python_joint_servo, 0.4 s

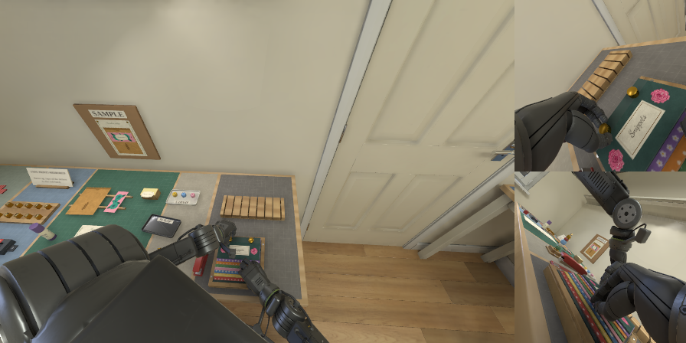R joints 11 9 -75 77 -24 7 37, 270 204 39, 17 63 -76, 20 73 65, 0, tips 8 35 102, 17 39 104, 3 42 107, -10 51 101, -23 40 92. L joints -30 38 -8 119 -1 -53 50, 336 304 51, 1 0 -100, -97 -25 -1, 16, tips 13 -25 104, 20 -53 105, 5 -54 105, -8 -34 55, -18 -33 50. Torso joints 868. Base. Head 33 46. Camera 118 43 740, 58 38 -72, 54 -84 0
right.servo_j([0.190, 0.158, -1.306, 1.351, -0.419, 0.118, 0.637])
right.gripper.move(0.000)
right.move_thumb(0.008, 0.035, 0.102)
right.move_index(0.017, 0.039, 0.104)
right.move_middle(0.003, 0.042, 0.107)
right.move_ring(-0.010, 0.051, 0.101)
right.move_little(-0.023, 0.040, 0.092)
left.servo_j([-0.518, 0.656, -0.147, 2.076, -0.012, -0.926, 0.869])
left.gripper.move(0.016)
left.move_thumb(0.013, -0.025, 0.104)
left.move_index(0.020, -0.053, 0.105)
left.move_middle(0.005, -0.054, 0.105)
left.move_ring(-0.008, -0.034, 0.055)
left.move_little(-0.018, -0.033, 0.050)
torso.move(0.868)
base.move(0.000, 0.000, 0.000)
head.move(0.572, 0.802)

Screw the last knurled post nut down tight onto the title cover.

right.servo_j([0.191, 0.153, -1.305, 1.341, -0.420, 0.122, 0.637])
right.move_thumb(0.008, 0.032, 0.102)
right.move_index(0.017, 0.037, 0.103)
right.move_middle(0.004, 0.038, 0.105)
left.servo_j([-0.136, 1.255, -0.732, 1.912, 0.723, -0.303, 0.176])
left.gripper.move(0.000)
left.move_thumb(0.015, -0.048, 0.096)
left.move_index(0.018, -0.043, 0.102)
left.move_middle(0.005, -0.044, 0.101)
left.move_ring(-0.008, -0.034, 0.052)
left.move_little(-0.017, -0.033, 0.046)
base.move(0.000, 0.000, -0.001)
